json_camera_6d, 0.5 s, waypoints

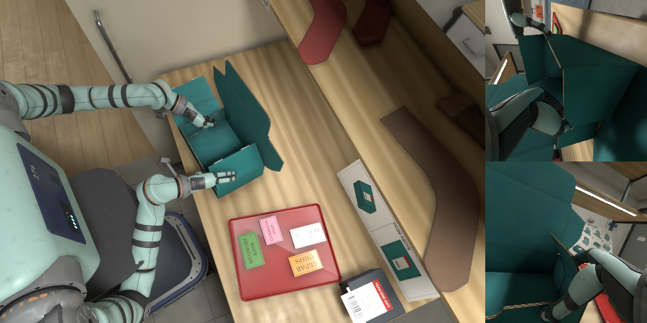R -76 39 875, 34 -14 93, 94 -2 -35, 81, tips 14 -8 103, 17 94 102, 3 92 105. L -107 -138 988, 55 -6 84, -63 -68 36, 0, tips 9 -34 103, 18 -42 105, 5 -43 105. Base. Camera 912, 2 -40 -92
{"right": {"position": [-0.076, 0.039, 0.875], "rotation": [-0.066, -0.991, -0.121, 0.938, -0.020, -0.345], "gripper": 0.081, "thumb": [0.014, -0.008, 0.103], "index": [0.017, 0.094, 0.102], "middle": [0.003, 0.092, 0.105]}, "left": {"position": [-0.107, -0.138, 0.988], "rotation": [-0.549, 0.728, 0.411, -0.633, -0.683, 0.364], "gripper": 0.000, "thumb": [0.009, -0.034, 0.103], "index": [0.018, -0.042, 0.105], "middle": [0.005, -0.043, 0.105]}, "base": [0.000, 0.000, 0.000]}

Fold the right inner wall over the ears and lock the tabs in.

{"right": {"position": [-0.074, 0.030, 0.889], "rotation": [-0.151, -0.989, 0.000, 0.982, -0.150, -0.111], "gripper": 0.073, "thumb": [0.016, -0.006, 0.103], "index": [0.021, 0.091, 0.102], "middle": [0.004, 0.087, 0.105]}, "left": {"position": [-0.108, -0.134, 0.996], "rotation": [-0.561, 0.724, 0.400, -0.630, -0.688, 0.361], "gripper": 0.000, "thumb": [0.018, -0.068, 0.083], "index": [0.015, -0.017, 0.090], "middle": [0.004, -0.030, 0.098]}, "base": [0.000, 0.000, 0.000]}
